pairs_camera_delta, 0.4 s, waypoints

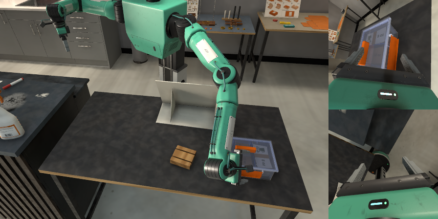R -613 -398 1396, 2 76 65, -45 -57 69, 110. L 344 240 945, 74 12 66, -10 99 -7, 110. Base. Camera 893, -2 -77 -64

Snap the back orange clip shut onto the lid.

R: position x=+1 y=-1 z=+0 rotation rx=-0.1 ry=+0.0 rz=+0.0 | L: position x=+4 y=-8 z=+22 rotation rx=-0.1 ry=-0.1 rz=+0.2 grip=+1 | base forward=+0 left=+0 turn_left=+0.0
